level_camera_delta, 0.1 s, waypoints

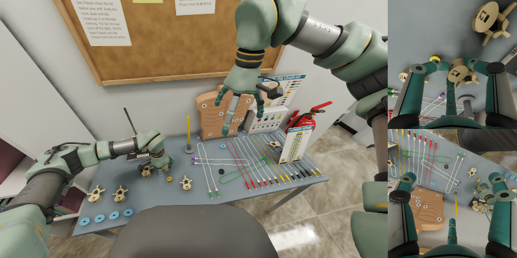R 126 250 325, 0 100 0, -100 0 -2, 142, tips 0 -82 147, 71 41 147, -71 41 147. L -162 633 349, 0 100 0, -92 0 40, 38, tips 0 33 147, 13 -8 142, -25 -20 146. Base. Camera 1469, 0 69 72, 100 0 0

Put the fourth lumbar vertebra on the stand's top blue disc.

R500500500500500500500t500500500 L484450506500499501492t500491497i507495502m503513497 B500500501
